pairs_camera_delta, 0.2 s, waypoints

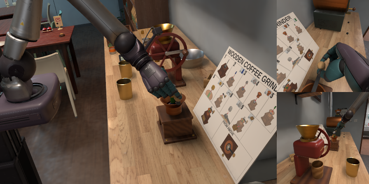R 125 5 891, 67 61 42, 15 45 -88, 11, tips 13 28 124, 15 63 126, 7 45 63, -10 43 56, -22 42 51. Base. Camera 1555, -12 -88 -47

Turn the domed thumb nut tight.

position x=+2 y=+0 z=+1 rotation rx=+0.0 ry=+0.1 rz=-0.1 grip=+3 thumb thumb_x=+0 thumb_y=-3 thumb_z=+0 index index_x=+0 index_y=+3 index_z=+0 middle middle_x=+0 middle_y=+0 middle_z=+0 ring ring_x=+0 ring_y=+0 ring_z=+0 little little_x=+0 little_y=+0 little_z=+0 | base forward=+0 left=+0 turn_left=+0.0
